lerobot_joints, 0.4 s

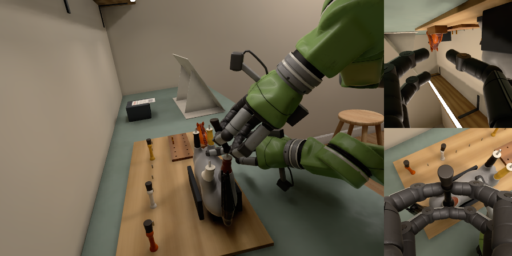R joints -32 -7 81 43 97 120 -76, 586 -73 173, 54 -44 -72, -60 -80 4, 5, tips 18 -11 130, 18 10 130, -18 6 129, -18 -4 129. L joints -29 6 -3 101 73 -56 -137, 491 -208 79, 35 -91 -22, 94 34 8, 21, tips 18 4 145, 18 -33 147, -18 -33 146, -18 107 125. Torso joints 661. Base. Camera 733 260 359, -24 -89 -38, -94 31 -12
{"right_j1.pos": -32.3, "right_j2.pos": -7.2, "right_j3.pos": 81.0, "right_j4.pos": 42.9, "right_j5.pos": 97.5, "right_j6.pos": 120.1, "right_j7.pos": -76.0, "right_grip.pos": 4, "right_thumb_x.pos": 18.1, "right_thumb_y.pos": -10.8, "right_thumb_z.pos": 129.5, "right_index_x.pos": 18.4, "right_index_y.pos": 9.8, "right_index_z.pos": 129.9, "right_middle_x.pos": -18.4, "right_middle_y.pos": 6.2, "right_middle_z.pos": 129.1, "right_ring_x.pos": -18.4, "right_ring_y.pos": -4.2, "right_ring_z.pos": 129.5, "left_j1.pos": -28.7, "left_j2.pos": 6.3, "left_j3.pos": -2.8, "left_j4.pos": 100.6, "left_j5.pos": 73.1, "left_j6.pos": -56.1, "left_j7.pos": -137.3, "left_grip.pos": 17, "left_thumb_x.pos": 18.4, "left_thumb_y.pos": 4.3, "left_thumb_z.pos": 145.1, "left_index_x.pos": 18.4, "left_index_y.pos": -32.9, "left_index_z.pos": 146.8, "left_middle_x.pos": -18.4, "left_middle_y.pos": -32.8, "left_middle_z.pos": 146.5, "left_ring_x.pos": -18.4, "left_ring_y.pos": 106.6, "left_ring_z.pos": 125.2, "t1.pos": 660.9, "forward.pos": 0.0, "left.pos": 0.0, "turn_left.pos": 0.0}

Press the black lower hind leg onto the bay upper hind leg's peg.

{"right_j1.pos": -32.1, "right_j2.pos": -7.4, "right_j3.pos": 80.8, "right_j4.pos": 43.0, "right_j5.pos": 97.8, "right_j6.pos": 119.9, "right_j7.pos": -75.8, "right_grip.pos": 0, "right_thumb_x.pos": 18.3, "right_thumb_y.pos": 1.7, "right_thumb_z.pos": 121.6, "right_index_x.pos": 16.4, "right_index_y.pos": -9.3, "right_index_z.pos": 117.9, "right_middle_x.pos": -18.4, "right_middle_y.pos": -10.8, "right_middle_z.pos": 117.2, "right_ring_x.pos": -18.4, "right_ring_y.pos": 13.6, "right_ring_z.pos": 116.7, "left_j1.pos": -28.3, "left_j2.pos": 6.6, "left_j3.pos": -3.4, "left_j4.pos": 99.1, "left_j5.pos": 74.7, "left_j6.pos": -56.4, "left_j7.pos": -135.1, "left_grip.pos": 17, "left_thumb_x.pos": 18.4, "left_thumb_y.pos": 4.8, "left_thumb_z.pos": 145.3, "left_index_x.pos": 18.4, "left_index_y.pos": -33.0, "left_index_z.pos": 146.7, "left_middle_x.pos": -18.4, "left_middle_y.pos": -33.1, "left_middle_z.pos": 146.7, "left_ring_x.pos": -18.4, "left_ring_y.pos": 106.1, "left_ring_z.pos": 125.7, "t1.pos": 660.0, "forward.pos": 0.1, "left.pos": -0.1, "turn_left.pos": 0.0}
